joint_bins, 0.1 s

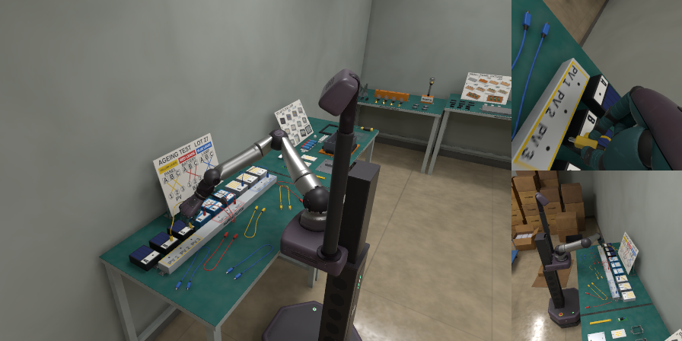R joints 30 65 76 100 -73 35 -24, 552 239 142, 33 -8 -94, 10 99 -5, 1, tips 17 36 125, 16 58 126, 7 45 64, -10 43 57, -21 42 52. Torso joints 686. Base. Camera -328 1086 1040, 47 -75 -47, -85 -53 0

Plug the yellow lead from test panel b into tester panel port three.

127 132 121 129 120 120 127 0 127 127 129 127 129 129 128 128 128 128 128 128 128 128 128 128 128 128 128
